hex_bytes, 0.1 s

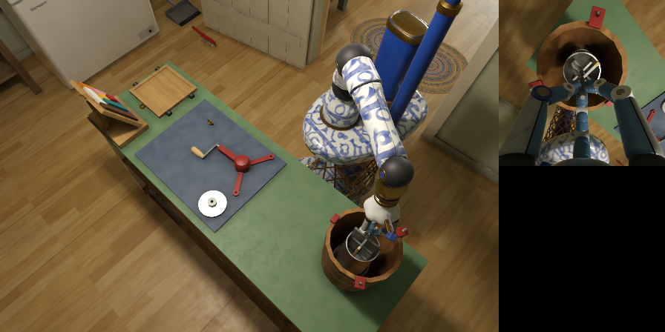R 305 987 336, 0 97 -22, -86 11 49, 4, tips 0 -10 145, 10 6 145, -8 5 145. Base. Camera 1333, -4 87 49, 100 4 0

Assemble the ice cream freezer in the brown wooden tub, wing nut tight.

7D581A8E7800800800FFF800800800800800800800800800800800800
